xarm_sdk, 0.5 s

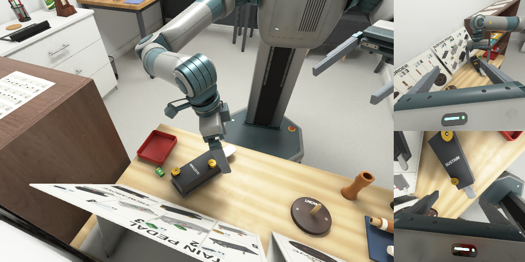R 652 -180 102, -7 27 -96, -97 -24 0, 128. L 587 56 324, 61 -69 -39, -77 -63 -11, 128. Base. Camera 1035 -145 590, -65 -19 -73, -25 97 -3
right.set_servo_cartesian([651.5, -179.8, 102.3, 179.9, 16.5, -75.9])
right.set_gripper_position(850)
left.set_servo_cartesian([586.9, 55.9, 323.7, -164.7, -66.2, -65.0])
left.set_gripper_position(850)
base.move(0.0, 0.0, 0.0)

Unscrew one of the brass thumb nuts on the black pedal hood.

right.set_servo_cartesian([674.7, -198.9, 122.6, 178.7, 4.1, -87.0])
left.set_servo_cartesian([587.1, 56.1, 323.8, -164.9, -66.1, -64.8])
base.move(0.1, 0.0, 0.0)
